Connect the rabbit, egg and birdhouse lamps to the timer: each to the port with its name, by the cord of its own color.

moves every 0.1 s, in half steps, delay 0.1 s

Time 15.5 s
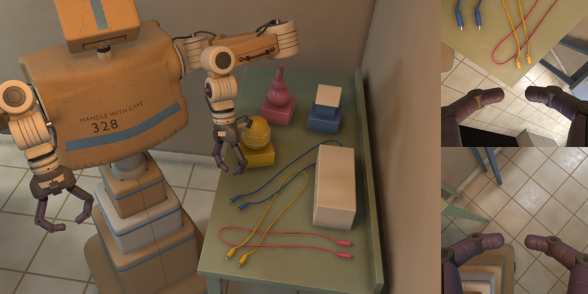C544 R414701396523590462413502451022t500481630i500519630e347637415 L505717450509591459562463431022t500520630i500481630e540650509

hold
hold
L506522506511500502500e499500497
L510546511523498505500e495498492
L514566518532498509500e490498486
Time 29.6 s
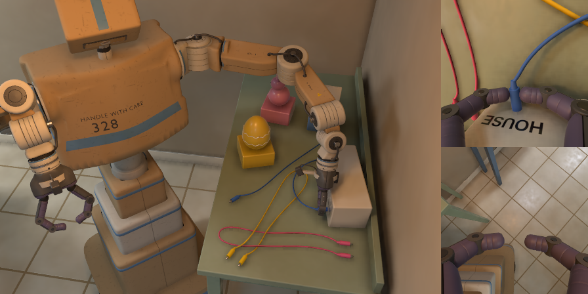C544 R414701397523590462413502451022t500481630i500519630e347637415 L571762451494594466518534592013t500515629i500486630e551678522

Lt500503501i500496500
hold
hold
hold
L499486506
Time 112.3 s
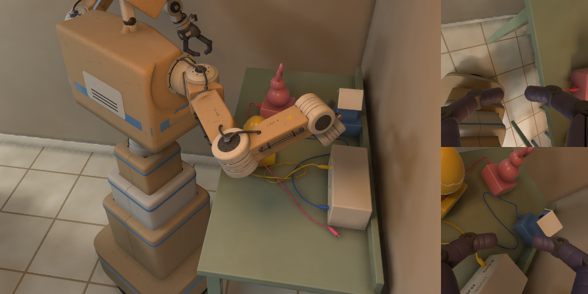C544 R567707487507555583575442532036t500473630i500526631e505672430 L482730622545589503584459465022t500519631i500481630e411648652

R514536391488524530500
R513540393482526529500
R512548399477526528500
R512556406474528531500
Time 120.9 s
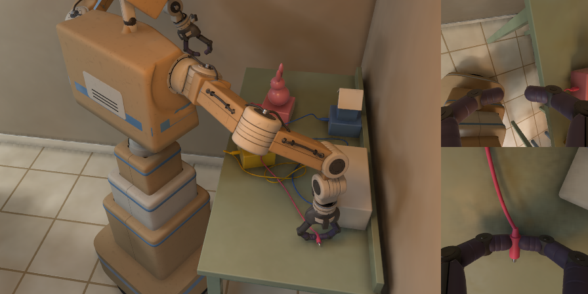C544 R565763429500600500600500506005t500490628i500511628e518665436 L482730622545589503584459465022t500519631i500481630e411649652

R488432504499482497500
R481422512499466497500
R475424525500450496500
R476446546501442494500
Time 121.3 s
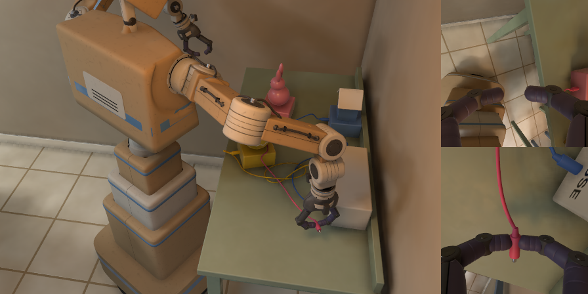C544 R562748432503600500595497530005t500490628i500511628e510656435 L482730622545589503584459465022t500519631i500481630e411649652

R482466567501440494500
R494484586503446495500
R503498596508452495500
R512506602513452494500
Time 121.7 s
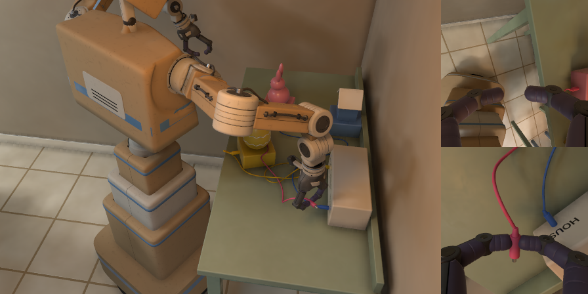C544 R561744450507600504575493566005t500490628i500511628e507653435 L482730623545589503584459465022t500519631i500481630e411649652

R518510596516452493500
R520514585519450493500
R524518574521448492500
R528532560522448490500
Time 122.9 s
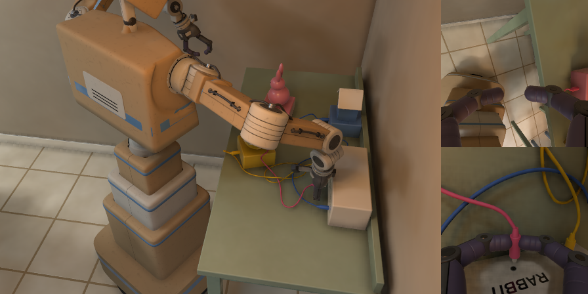C544 R573762476506594533518466592005t500490628i500511628e523665439 L482730622545589503584459465022t500519631i500481630e411648652

hold
R501496498
R507496497501498498500
R509496496
R508496498
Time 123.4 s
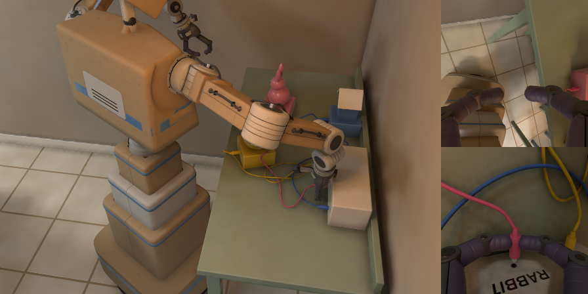C544 R574762476506594534517465592005t500490628i500511628e524665439 L482730622545589503584459465022t500519631i500481630e411648652

R508496498
R507496497
R507496497
R508496498
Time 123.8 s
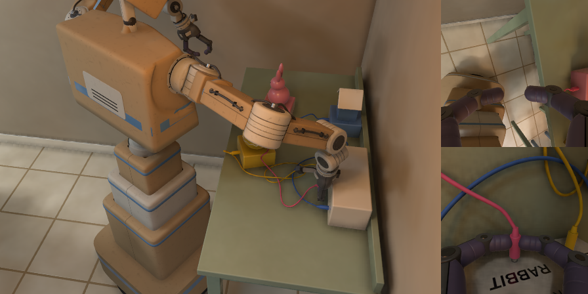C544 R576762475506594534517466592005t500490628i500511628e525666440 L482730623545589503584459465022t500519631i500481630e411648652

R513496499
R513496499
R510496499
hold
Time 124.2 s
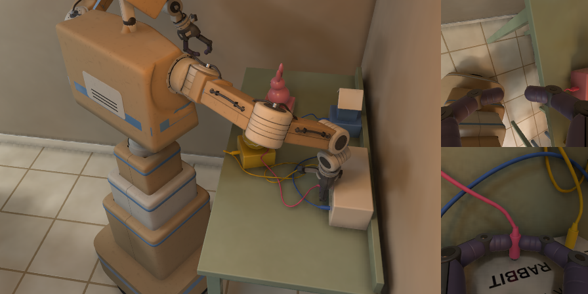C544 R577762475505594534517466592005t500490628i500511628e526666440 L482730622545589503584459465022t500519631i500481630e412648652

hold
R513498499
R515498498
R517494496
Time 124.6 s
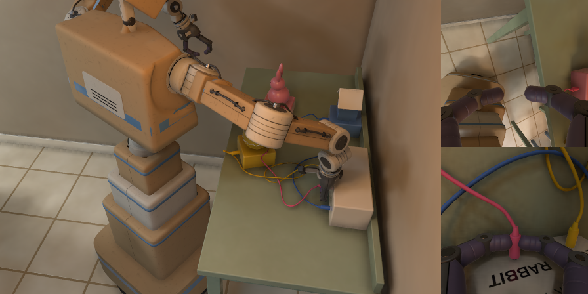C544 R578762475505594534517466592005t500490628i500511628e527667441 L482730622545589503584459465022t500519631i500481630e412649652

R511492497
R511496497
hold
Rt500517487i500472478
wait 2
R507496500
R504496500
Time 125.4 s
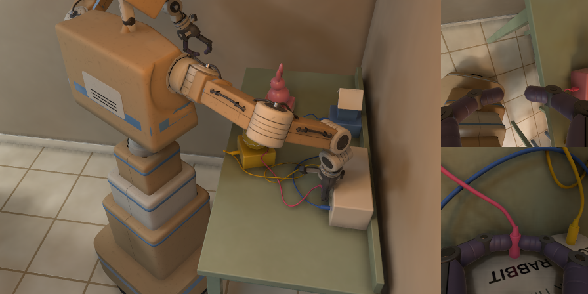C544 R578762475505594534517466592005t500490628i500511628e527667441 L482730623545589503584459465022t500519631i500481630e412649652

R500496500
R496496502
R493496503
R492496502
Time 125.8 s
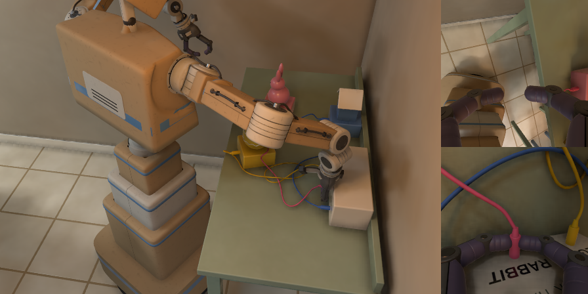C544 R578762475506594534517466592005t500490628i500511628e526666440 L482730622544590503584459465022t500519631i500481630e412649652

hold
hold
Rt500509494i500484491
Rt500500499i500499500
Rt500498500i500501500
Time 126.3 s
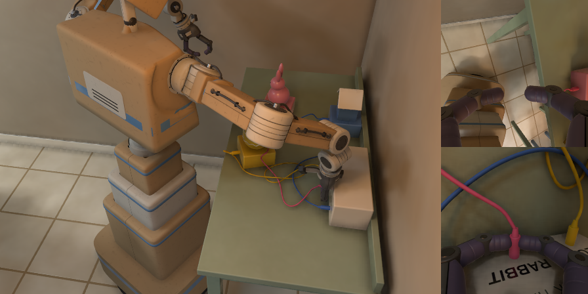C544 R578762475506594534517465592006t500488628i500511629e526666440 L482730622545589503584459465022t500519631i500481630e411648653

Rt500497500i500503500
Rt500494501i500506500
Rt500493501i500507500
Rt500495501i500505501
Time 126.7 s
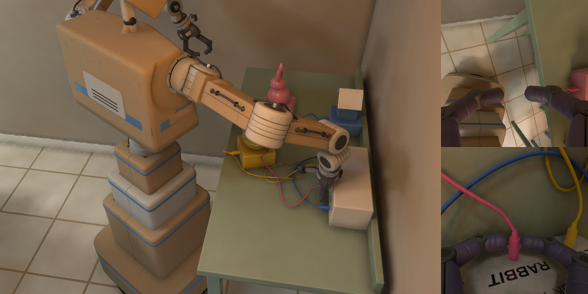C544 R577762475506594534517466592018t500482629i500517629e526666440 L482730623545589503584459465022t500519631i500481630e411648652

hold
R497492498
R496480495
R493468493498500499500
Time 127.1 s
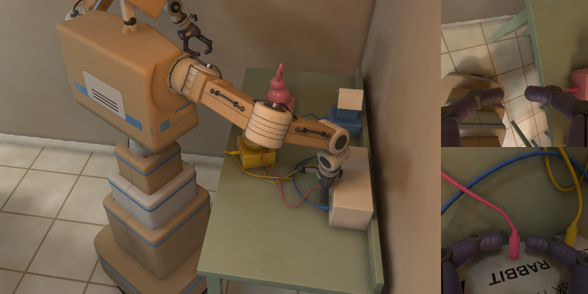C544 R577760475506594534517466592023t500480630i500519630e525665440 L482730622545589503584459465022t500519631i500481630e411648652

R489460491
R484446499489500491500e471478489
R482422514476500478500e456468484
R486406529470496469500
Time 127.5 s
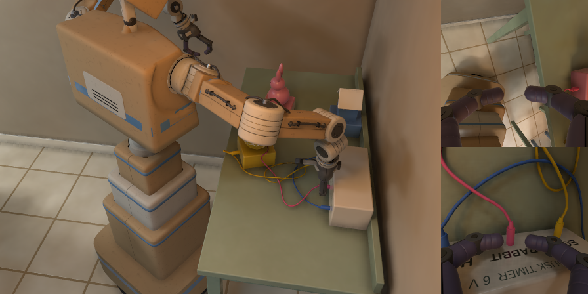C544 R575749475514596525515473595023t500480630i500519630e518660437 L482730622544590503584459465022t500519631i500481630e411648652

R498402541469488466500
R506408544478480472500
R507408538489470479500
R501424524498470485500
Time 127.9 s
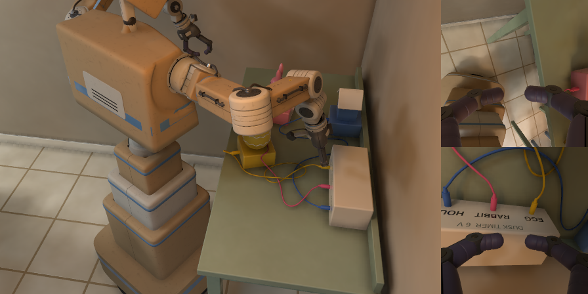C544 R576729483532594513496488599023t500480630i500519630e514653438 L482730623544590503584459465022t500519631i500481630e412648652

R494446513501474487500
R491470506501484491500
hold
hold
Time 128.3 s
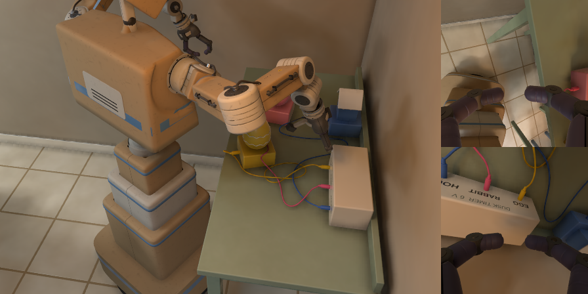C544 R575721485537592517483489598023t500480630i500519630e510651437 L482730622545589503584459465022t500519631i500481630e411648652

hold
hold
hold
hold
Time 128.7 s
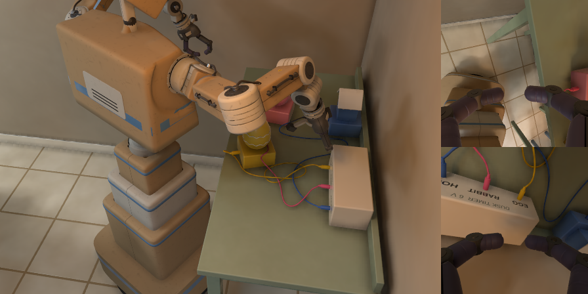C544 R575721485536592517483488598023t500480630i500519630e510651437 L482730622545589503584459465022t500519631i500481630e411648652

R497496501
hold
hold
hold
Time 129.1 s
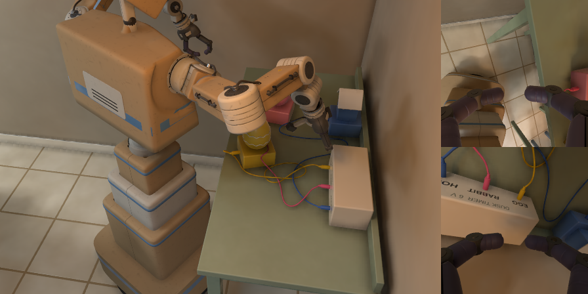C544 R575721485536592517483488598023t500480630i500519630e510651437 L482730622545589503584459465022t500519631i500481630e411648652

hold
hold
hold
hold
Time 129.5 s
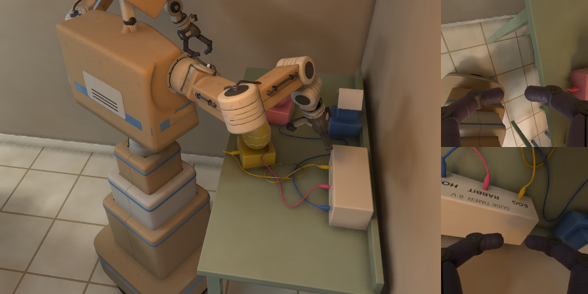C544 R575721485536592517483488598023t500480630i500519630e510651437 L482730622545589503584459465022t500519631i500481630e411648652

done
